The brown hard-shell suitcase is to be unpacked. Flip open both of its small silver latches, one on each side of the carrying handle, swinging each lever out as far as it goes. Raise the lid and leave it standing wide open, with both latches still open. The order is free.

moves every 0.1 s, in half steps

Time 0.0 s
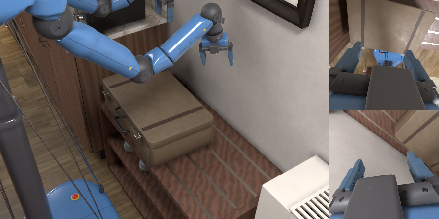C541 R551726574519597513404516521094e477703532 L498724669500600500550500413094e433691631

hold
R488510499499492498500 L490510500500500498500
R471526501497480495500 L474526498503500497500
R450544503496466493500 L454546495503500495500
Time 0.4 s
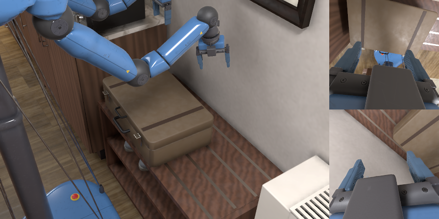C541 R547730575520597513402519511094e474706531 L495728668502600501550500413094e430695630

R433558505492454490500 L437560496504500491500
R423566505491448488500 L427568495504500491500
R421566504491446486500 L427570495506500491500
R423568505489446487500 L430572494506500491500
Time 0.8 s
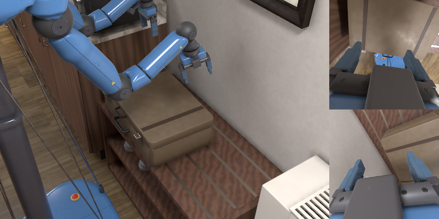C541 R531745576524596515408527470094e458718526 L479744668509599505550500413094e414711624

R425570503489448487500 L432572494506500491500
R425572503489448487500 L431572496504500491500
R425570505489446487500 L429572496504500491500
R425568505489446487500 L429570496506500491500
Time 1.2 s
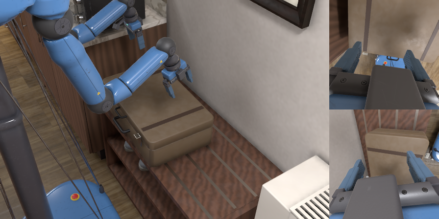C541 R514761577527595516431531434094e442726518 L464760667516598509550500413094e396722615

R425568505487448487500 L429570496506502491500
R423570505487448487500 L430570494507500489500
R425570505487448485500 L432570494507500489500
R425568503487450485500 L431570496506500491500
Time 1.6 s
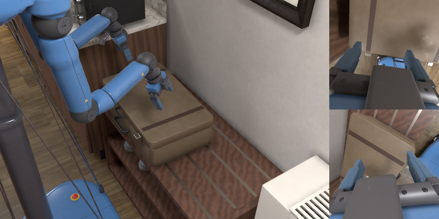C541 R497776578531593518467529410094e429729509 L448775666524596513549500413094e379728604

R425568503485450486500 L431572496506500491500
R425570505485448486500 L430572494506500491500
R423570505485448484500 L430570494506500491500
R423568503485450484500 L431570496506500491500
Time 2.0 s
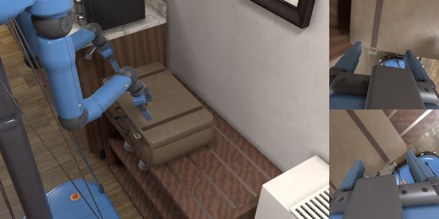C541 R480792580535592520507518402094e421730500 L433791665531594517549500413094e367730593

R425568503483450486500 L429570496504500491500
R431564505485454486500 L435564495504500491500
R439556504487460487500 L446556496506500493500
R452542503488468489500 L458544496505500495500
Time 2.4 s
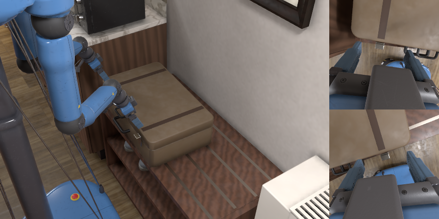C541 R466805581538590521541504409094e420730496 L420805664537591520549500413094e363729585

R465532502491476494500 L466534498503500497500
R477522501495484497500 L478520499
L492508500
hold
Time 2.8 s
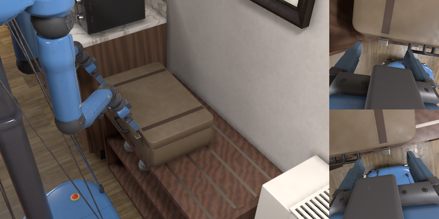C541 R462809581539590522549500413094e420730495 L416809664538590521549500413094e363729583

L500498500500500498500
hold
hold
hold
R500504500 L500506500
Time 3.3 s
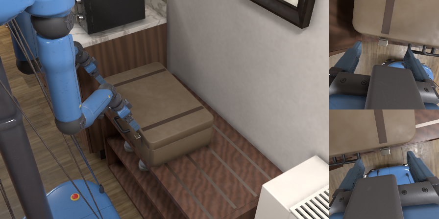C541 R462809581538590522549500413094e420730495 L416809664539590521549500413094e363729583

R500518500e500518500 L500520500e500518500
R500536500e500536500 L500534500e500536500
R500546500e500544502 L500544500e500544500
R500548502e501542502 L500548500e500542502
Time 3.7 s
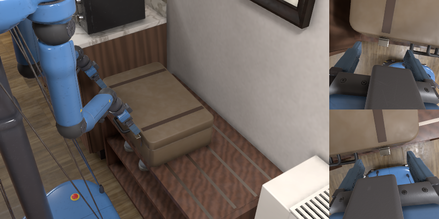C541 R462816581538590521549500413094e420736496 L416816664539590521549500413094e363735583

R500544502e500542502 L500546500e500542502
R500536500e500542498 L500536500e499542498
R500522500e499536496 L500522500e497536495
hold
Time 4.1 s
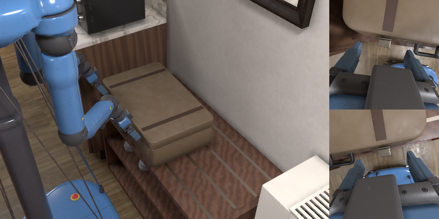C541 R462824581538590522549500413094e420745495 L416824664539590521549500413094e363744583

hold
hold
hold
R500502500
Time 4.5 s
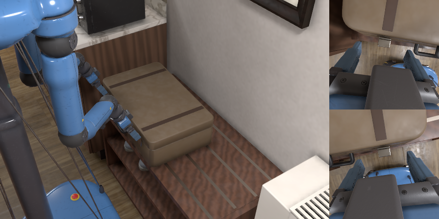C541 R462824581538590522549500413094e420745495 L416824664539590521549500413094e363744583

R504510501500500500460 L504510501500500500460
R511530505500500500460 L511530505500498502460
R517546508500500500460 L517546508501498502460
R516550510 L516552510
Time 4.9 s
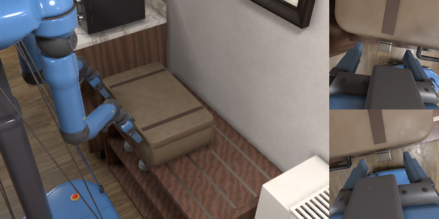C541 R465832582538590521549500413073e421745499 L418831665537590522549501413083e364745586

R512546509500500500470 L514548509500500500460
R511538507 L509538506
R507526504 L505526503
R504516501 L503516503
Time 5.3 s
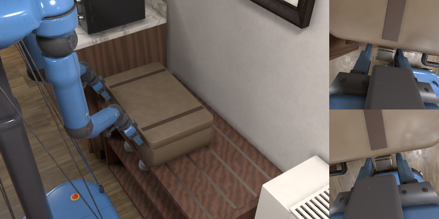C541 R467839584538590521549500413050e423745505 L420839667538590522549500413050e367745592

R502510500 L502510500
L502504500
hold
hold
R500500500500500500475 L502498500500500500475
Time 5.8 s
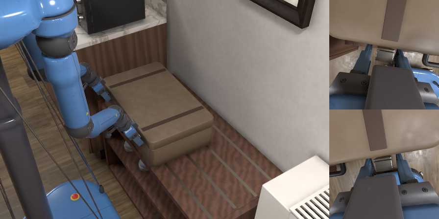C541 R467840583538590521549500413050e423745506 L420840666537590522549500413050e367745593

hold
hold
hold
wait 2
L501500502500500498500
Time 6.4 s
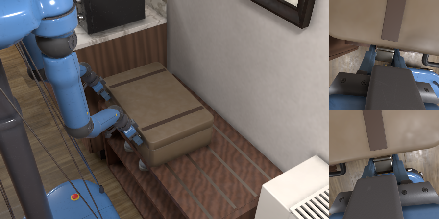C541 R467840584538590521549500413036e423745506 L421840666537590522549501413036e367745593

R502502500506500491500 L502504500505500489500
R502506500511500480500 L502506500511500480500
R499508498514500475500 L498508500514500475500
R497510497514500475500 L497510497514500475500
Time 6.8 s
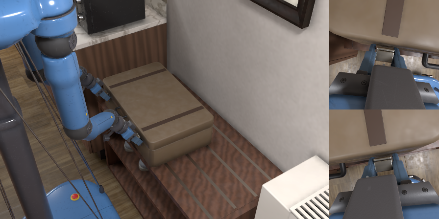C541 R467840583550582528549500413036e422745505 L420840666549583528549500413036e366745591

R498508500510500484500 L496510499510498484500
R498508500
hold
hold
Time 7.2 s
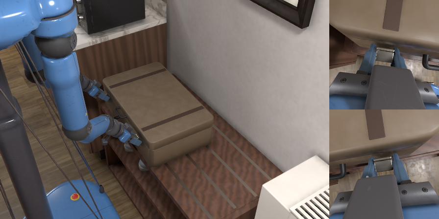C541 R466840583556577531549500413036e422745504 L420840666555577532549501413036e366745590

R489512493 L487512493
R476516486 L475518486
R472526481496500507500 L470526481497500505500
R470532481493500511500 L469534483493500511500
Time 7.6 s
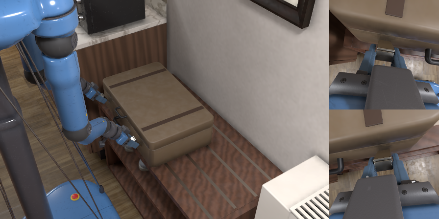C541 R462843581554578531549501413036e422745503 L416843664554578531549501413036e366745588

R473540483493500511500 L471540483491500512500
R478542487493500511500 L478542489493500511500
R487538493494500509500 L487538493496500507500
R493530496497500505500 L493530496497500505500
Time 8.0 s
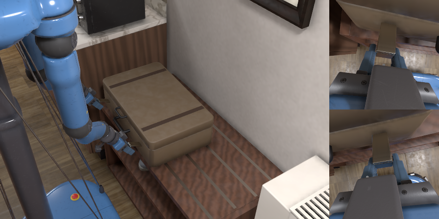C541 R457852578549583527549500413036e422745507 L411852661548583528549500413036e367745591

R498516500 L498516500
hold
R500508498
hold
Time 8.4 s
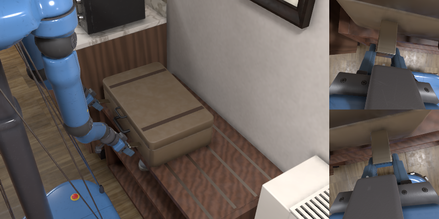C541 R457853578548583527549500413036e422745509 L410853661548584527549500413036e367745593

R500508498498500501524 L500508500500500502524
hold
R500508498500500502500
hold
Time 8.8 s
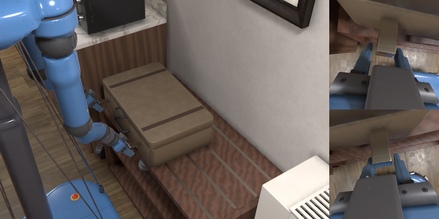C541 R457854577548584527549500413048e422745509 L410854661547584527549501413057e367745593

R501500504
hold
R499496498 L499496498
R495480495 L500476498497500503500
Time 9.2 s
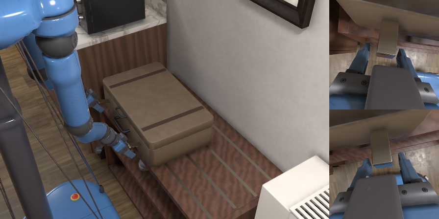C541 R457853578548584527549500413060e422745509 L410853661547584527549501413060e367745593

R492460492 L500456498496502509500
R489438487 L502448492497516520500
R488422481 L505448487500532527500
R489418475 L508452481502542527500
